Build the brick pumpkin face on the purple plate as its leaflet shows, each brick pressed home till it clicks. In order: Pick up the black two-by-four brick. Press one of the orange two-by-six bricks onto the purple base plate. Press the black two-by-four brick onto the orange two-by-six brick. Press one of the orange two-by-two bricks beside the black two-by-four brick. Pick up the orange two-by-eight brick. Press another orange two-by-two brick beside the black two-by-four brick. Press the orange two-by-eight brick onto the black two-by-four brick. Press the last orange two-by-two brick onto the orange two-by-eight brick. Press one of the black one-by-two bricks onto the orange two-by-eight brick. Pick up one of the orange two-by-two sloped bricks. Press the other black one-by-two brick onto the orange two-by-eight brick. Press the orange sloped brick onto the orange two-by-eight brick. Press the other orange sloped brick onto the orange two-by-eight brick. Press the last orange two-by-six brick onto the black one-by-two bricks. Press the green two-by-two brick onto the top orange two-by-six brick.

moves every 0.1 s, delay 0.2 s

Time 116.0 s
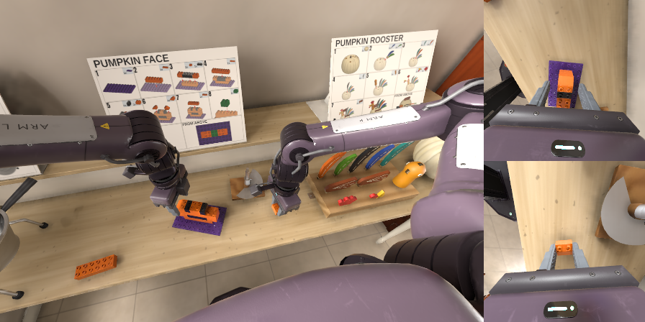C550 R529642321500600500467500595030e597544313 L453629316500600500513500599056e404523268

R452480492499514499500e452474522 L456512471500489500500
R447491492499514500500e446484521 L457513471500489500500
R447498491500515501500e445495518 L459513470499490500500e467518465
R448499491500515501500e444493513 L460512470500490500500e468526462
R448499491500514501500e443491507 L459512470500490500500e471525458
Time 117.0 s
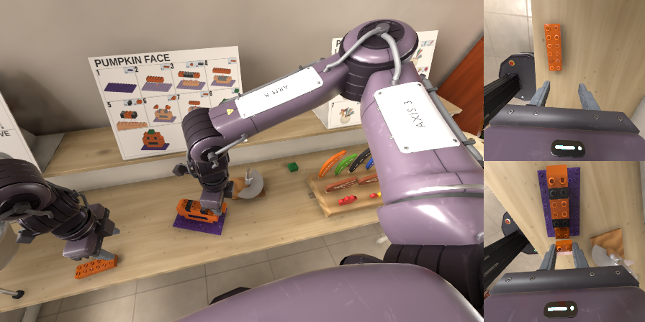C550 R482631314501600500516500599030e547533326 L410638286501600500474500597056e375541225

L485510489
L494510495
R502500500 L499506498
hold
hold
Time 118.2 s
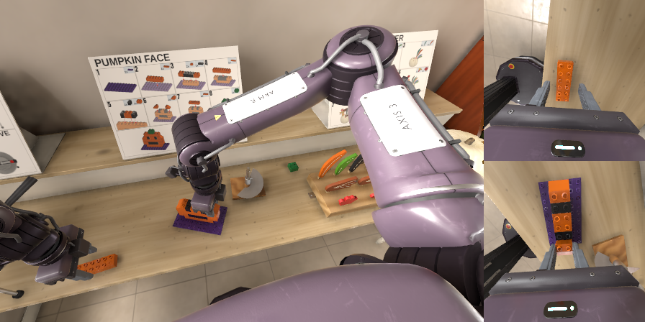C550 R479633314500600500517500598030e546534326 L400644279500600500467500594056e373545217

hold
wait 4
R499500500
R497501501
R497501500
R499501500
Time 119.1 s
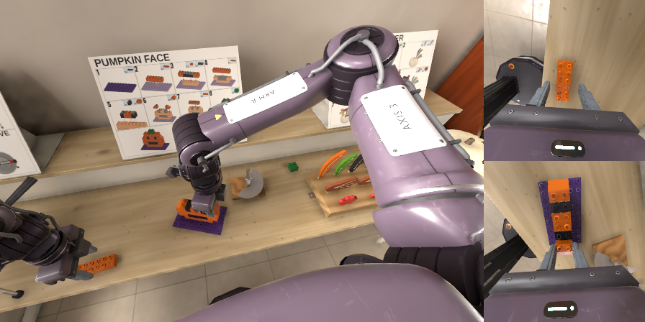C550 R479633314500600500517500598030e545534326 L400644279500600500467500595056e373545217

R500502500
R501502500
R501502500
R501503500
R501505500
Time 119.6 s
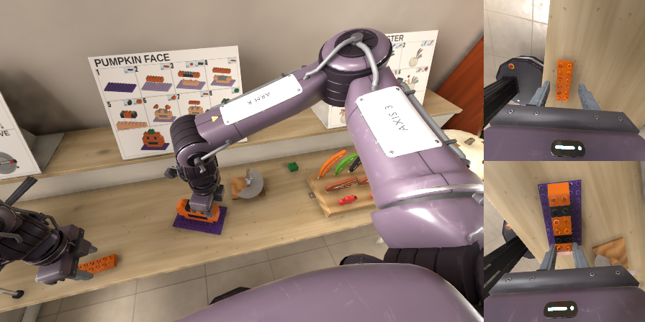C550 R478634315500600500517500599030e544535326 L400644279500600500467500595056e373545217

R501507500
R501508500 L501499500
R501508500
hold
hold
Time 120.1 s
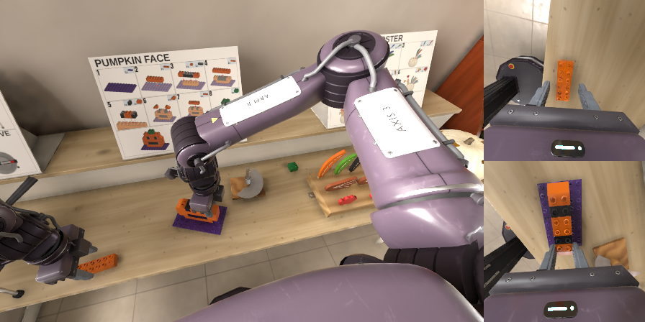C550 R478635315500600500517500599030e544536327 L399644279500600500467500595056e373545218

hold
L501507500e499507501
L502514499e499511503
R501504499 L502516499e499509503
R501501499 L501514500e500506505
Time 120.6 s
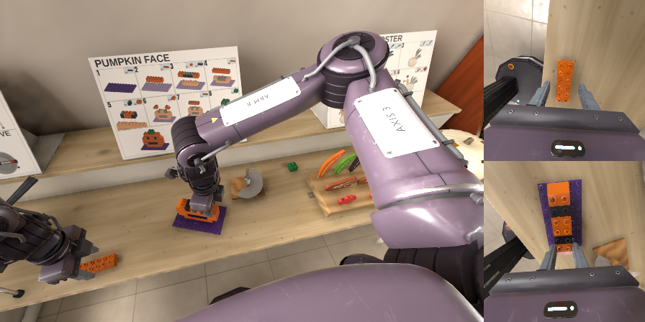C550 R477635315500600500517500599030e544536327 L400648279500600500467500595056e372548218

L501507500e500505503
L501501499
hold
R502501499500500500526 L501499499500500500460
L501499500500500500460
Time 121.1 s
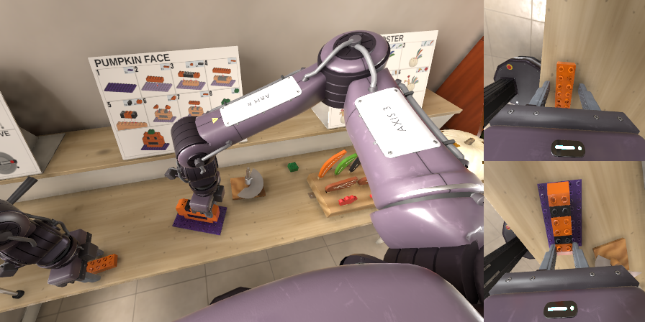C550 R478635315500600500517500598030e544536327 L400652279500600500467500595056e373550218

L501499500500500500460
hold
L501499499500500500460
R501500499 L501499499500500500465
hold
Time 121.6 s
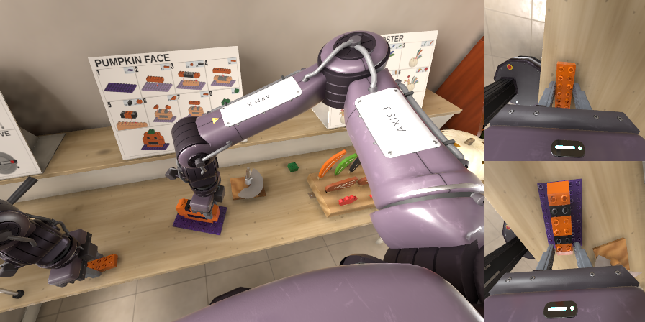C550 R478636315500600500517500599056e545536327 L400651279501600500467500594031e373550218

hold
R501498500
R501493500
R501485500 L501498499
R502475500500495500500 L502493499
R504468501500489500500 L504486501
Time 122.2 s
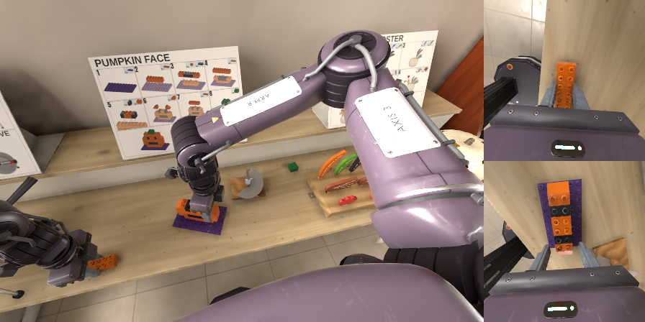C550 R478633315500600500517500599056e545534326 L400651279501600500467500594030e373550218

R509465504500485500500e511473492 L513478506500503500500
R516467509500483499500e515466488 L524474513500506500500
R522474515500482500500e521472488 L536476519500509501500
R527481518500482500500e527485492 L543480523500509501500
R531489521500482500500e528494495 L546482525500509500500
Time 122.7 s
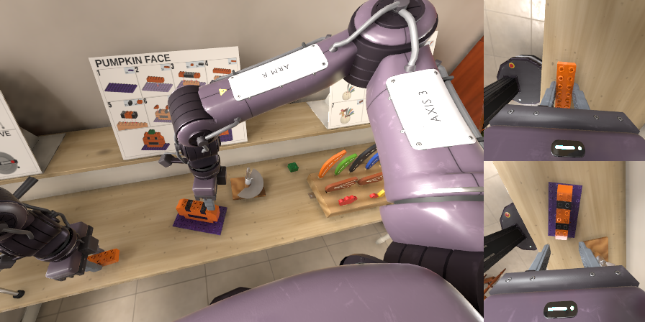C550 R483616318500600500492500600056e554520322 L407642283501600500473500596030e374545226

R533496521500482500500e528497495 L546483525500510499500
R533498521500481500500 L545483524500510499500e523479546
R532499521500481500500 L545483524500509500500e527477545
R533499521500482500500 L545482523500509500500e529484542
R533499522500482499500e523505495 L546482524500509500500e531483539
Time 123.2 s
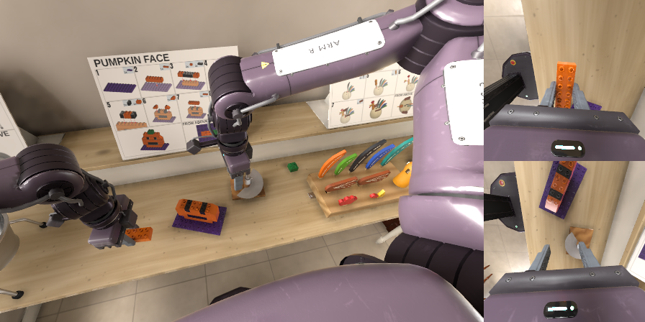C550 R499612330500600500458500591056e570518318 L431632297500600500492500600030e384535251

R532499522500482499500 L545483524501509500500e537479535
R532500521500481500500 L544484524501509500500e537483531
R532500521501481500500 L543487524500509499500e537492529
R532499521501482500500 L540492521500509499500
R531499521500482500500 L527504514501506500500
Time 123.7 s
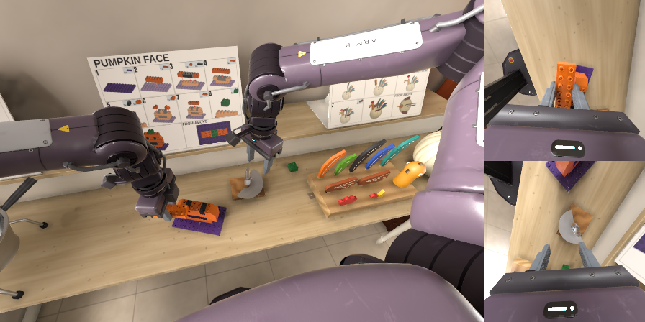C550 R517613342500600499429500570056e583520314 L456623311500600500509500600030e403527270

R531499521500481499500 L514515507501503500500
R531499521501481499500 L504516502
R530499521501482500500 L499509499
R530500521500482500500 L499504498
R531503521500481500500
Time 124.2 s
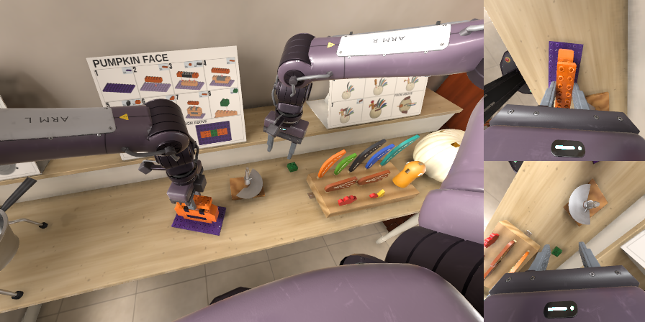C550 R534612355500600500409500541056e591521310 L466627316500600500517500599030e410530276

R529510519501481500500e506512502
R526518517501482499500e505517505
R520526513501482499500e502520508
R513532508500481500500e501523509
R506536503500481500500e500525509
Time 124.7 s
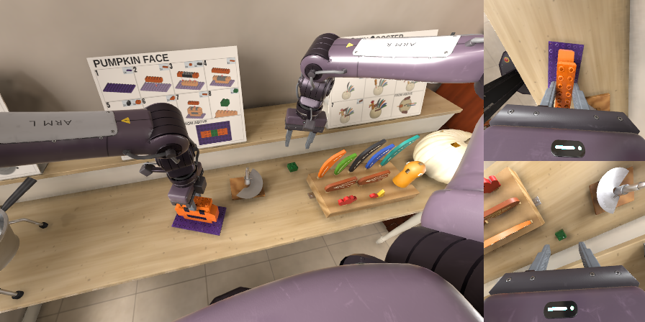C550 R550619366500600500400500507056e594528311 L466628316500600500517500599030e410530276

R501537500501482500500e498525509
R500533499501485500500e499524507
R500528499501489500500e498520506
R500521498500494500500
R499514499
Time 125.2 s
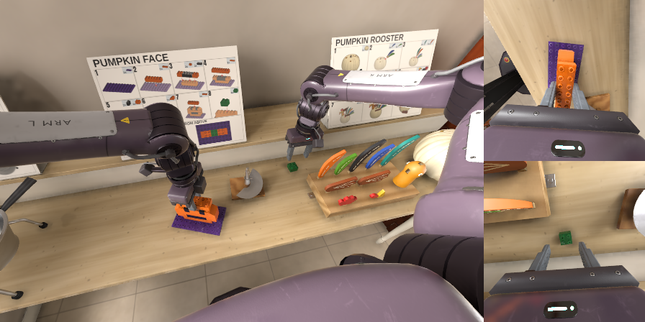C550 R553638368500600500403500475056e595541314 L466628316500600500517500599030e410530276

R499507499
hold
L500499499500501500500
hold
hold
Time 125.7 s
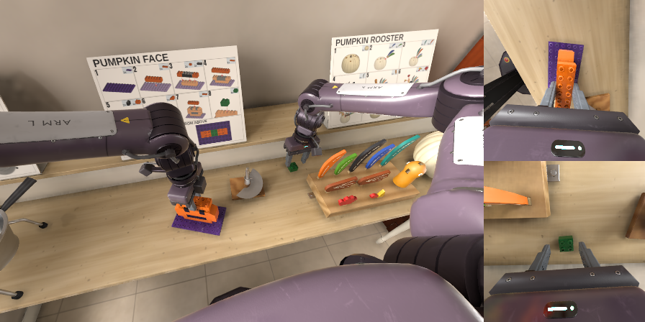C550 R553644368500600499404500472056e594543315 L466628316500600500517500599030e410530276

hold
hold
R498498498 L498500498
L498500497
hold
hold
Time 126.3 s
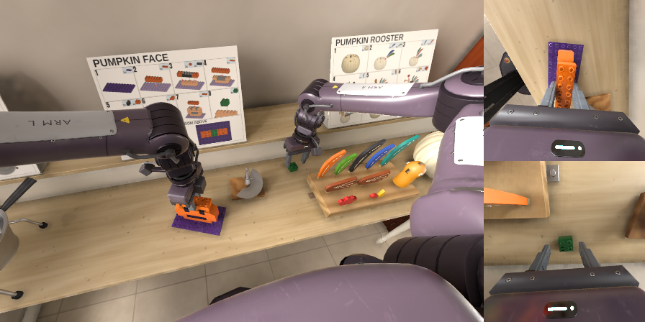C550 R552644368500600500404500472056e594543315 L466628316500600500518500598030e410530276

L499499499
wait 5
L499502499
L499503498
L500503498
L500503499
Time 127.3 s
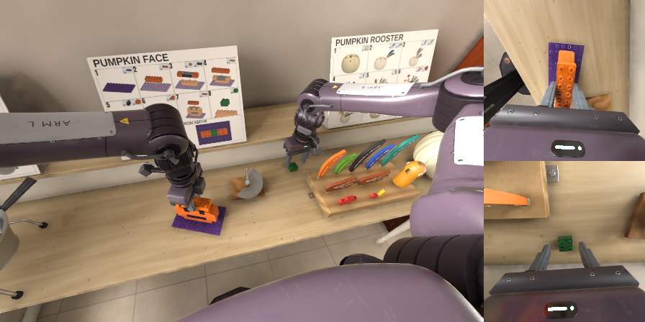C550 R552644368500600500404500472056e594543315 L466629316500600500518500598030e410530276

L499503499
L499502498
L499503498
R499499499 L499504498
hold
R499499499
hold
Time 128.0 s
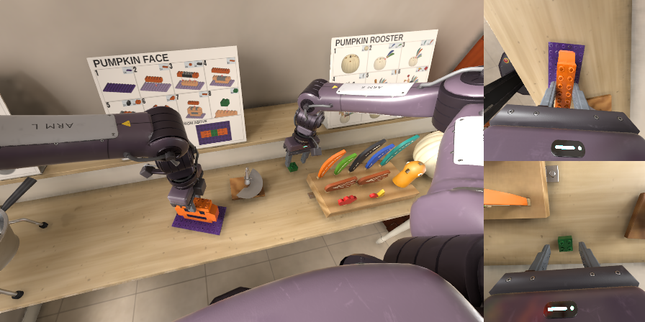C550 R552644368500600500404500472056e594543315 L466630316500600500518500598030e410531276

hold
L499508498
L499512498
L499515498
L499517498
L499515498
hold
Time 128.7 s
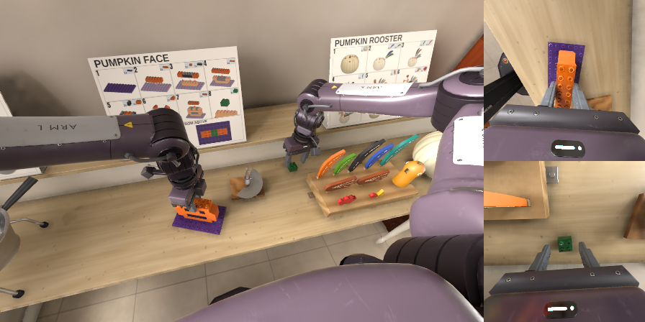C550 R552644369500600500404500472056e593543316 L466631317500600500518499598030e410532277

hold
R499501500
R498503500
R498508500 L499511498
R499512500 L499507498
R500514500e499511502 L499503498
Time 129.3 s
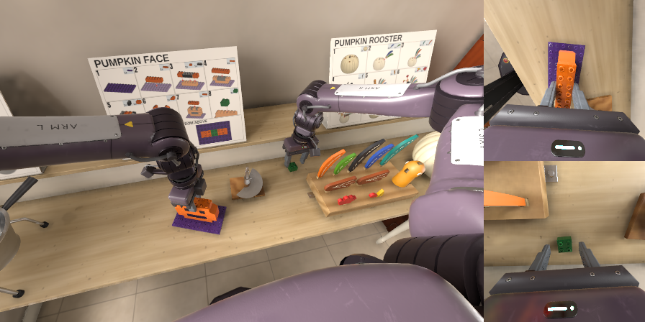C550 R552647369500600499404500472056e593544317 L466631317500600500517500598030e410532277

R499512499e501513501 L499501498
R500507498e500508501 L499500498
Re500503501
hold
R500499499501500500460 L499500498500500500526
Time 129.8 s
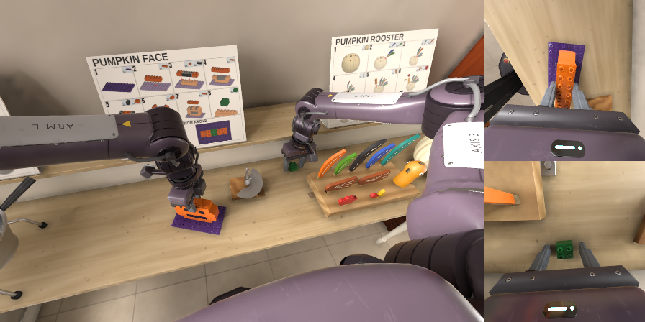C550 R552651368500600499404500472056e593548316 L466631316500600500518500598030e410532276

R500499499500500500460
R499499499500500500460
hold
hold
R500499498500500500460
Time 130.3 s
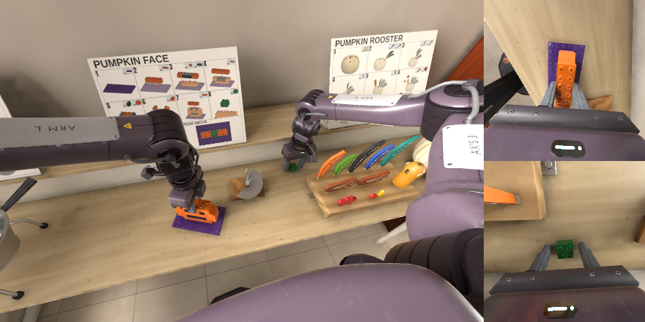C550 R552652368500600500404500472044e593549316 L466631316500600500518500598042e410532276

R500499498500500500469 L500500499
hold
R500498499 L500499499
R500492499 L500494499
R499484499500499500500 L498487498
R499471498500495500500 L492479496
